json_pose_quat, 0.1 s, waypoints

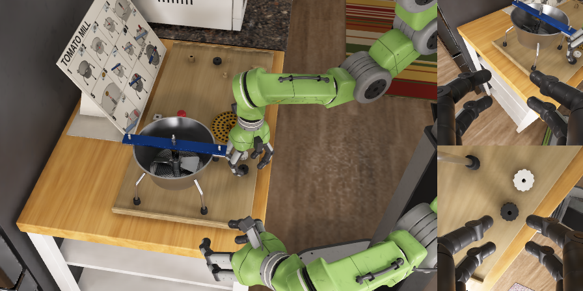R 417 -124 70, 0 0 -100, -97 -23 0, 38, tips 19 -27 147, 18 27 147, -18 27 147, -18 -27 147. L 535 168 222, 38 -72 -58, -88 -47 0, 44, tips 18 30 146, 18 -30 146, -18 -30 146, -18 30 146. Base. Camera 629 595 1003, -12 -64 -76, -98 19 0
{"right": {"position": [0.417, -0.124, 0.070], "rotation": [0.001, 0.784, -0.621, 0.000], "gripper": 0.038, "thumb": [0.019, -0.027, 0.147], "index": [0.018, 0.027, 0.147], "middle": [-0.018, 0.027, 0.147], "ring": [-0.018, -0.027, 0.147]}, "left": {"position": [0.535, 0.168, 0.222], "rotation": [0.236, 0.760, -0.459, 0.396], "gripper": 0.044, "thumb": [0.018, 0.030, 0.146], "index": [0.018, -0.030, 0.146], "middle": [-0.018, -0.030, 0.146], "ring": [-0.018, 0.030, 0.146]}, "base": [0.000, 0.000, 0.000]}

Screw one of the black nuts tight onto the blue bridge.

{"right": {"position": [0.416, -0.122, 0.036], "gripper": 0.039, "thumb": [0.019, -0.028, 0.147]}, "left": {"position": [0.535, 0.168, 0.221], "rotation": [0.237, 0.761, -0.458, 0.394], "gripper": 0.046, "thumb": [0.018, 0.031, 0.146], "index": [0.018, -0.030, 0.147], "middle": [-0.018, -0.030, 0.147], "ring": [-0.018, 0.030, 0.147]}, "base": [0.001, 0.000, 0.000]}
